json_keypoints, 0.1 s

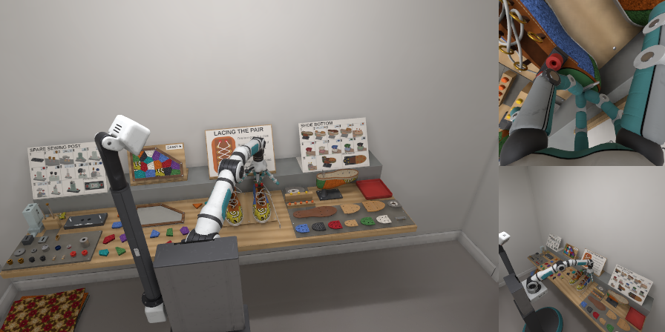R 732 -292 120, 1 1 -100, 98 -22 1, 2, tips 0 -11 132, 112 -36 130, 8 8 133, -4 3 134, -113 -36 129. Base. Camera -838 -131 1203, 85 -6 -53, -10 -99 -5
{"arm": {"points": [730.2, -293.3, 239.7, 720.6, -289.5, 119.6, 742.5, -294.4, 119.8], "thumb": [0.0, -10.9, 132.4], "index": [112.3, -36.3, 129.7], "middle": [7.7, 8.4, 133.5], "ring": [-4.2, 3.3, 134.5], "little": [-112.7, -36.5, 129.4]}, "base": [0.0, 0.0, 0.000]}

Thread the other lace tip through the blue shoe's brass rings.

{"arm": {"points": [729.7, -292.0, 237.8, 720.8, -288.2, 117.8, 740.3, -292.6, 117.9], "thumb": [0.0, -7.5, 130.0], "index": [106.6, -34.2, 134.8], "middle": [3.4, 5.1, 130.0], "ring": [-0.6, 0.6, 131.2], "little": [-106.7, -35.0, 134.4]}, "base": [-0.1, 0.2, 0.000]}
